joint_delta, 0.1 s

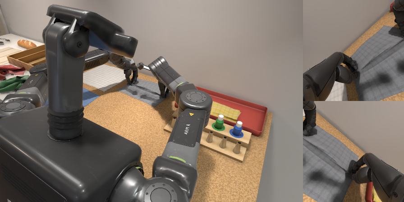R joints 105 -9 -91 46 61 -68 57, 696 105 816, 1 0 -100, 100 6 1, 0, tips 15 37 125, 23 49 125, 7 53 126, -10 40 58, -21 40 53. L joints 95 47 -74 74 67 -64 24, 698 312 818, 0 0 -100, -100 7 0, 6, tips 15 -36 124, 24 -58 125, 6 -57 125, -10 -40 64, -21 -39 58. Torso joints 140. Base. Camera -100 -305 1380, 71 43 -56, 54 -84 3

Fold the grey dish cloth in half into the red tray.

R498500499502500500501500t501519493i498493497m499492496r500501499l500501499 L511497505497505487495522t500512500i500488500m500487500r500500501l500500501 B500500500
